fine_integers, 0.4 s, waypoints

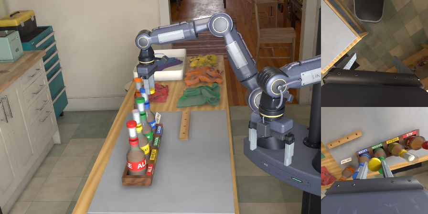R 333 -579 1163, -1 0 -100, 87 50 -1, 39. L 429 119 1189, 0 0 -100, 0 100 0, 110. Base. Camera 1246 708 1829, -54 -72 -43, -77 63 -9
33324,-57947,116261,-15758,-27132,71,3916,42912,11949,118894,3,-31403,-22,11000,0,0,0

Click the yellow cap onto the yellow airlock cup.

41834,-53983,116227,-15746,-27147,34,2320,42934,11934,118885,3,-31408,-5,11000,10,12,6
